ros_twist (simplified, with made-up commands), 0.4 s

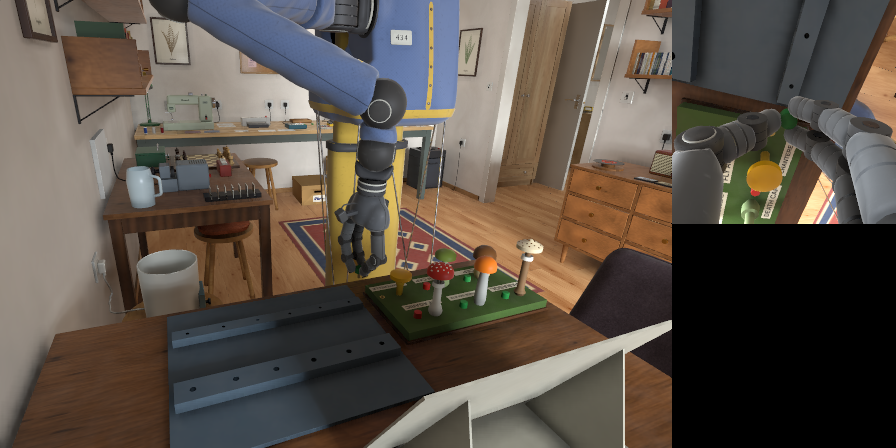R 581 -358 878, -11 -2 -99, -97 -22 11, 3, tips 0 -14 176, 15 13 178, -15 11 178. Base. Camera 1310 -721 1293, -86 35 -36, 37 93 3

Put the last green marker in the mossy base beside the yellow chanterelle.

twist: {linear: {x: 0.004, y: 0.140, z: -0.087}, angular: {x: 0.01, y: 0.00, z: 0.06}}
gripper: {position: 0.000}
thumb: {thumb_x: 0.000, thumb_y: 0.000, thumb_z: 0.000}
index: {index_x: 0.000, index_y: 0.000, index_z: 0.000}
middle: {middle_x: 0.000, middle_y: 0.000, middle_z: 0.000}
cmd_vel: {linear: {x: 0.000, y: 0.000}, angular: {z: 0.000}}
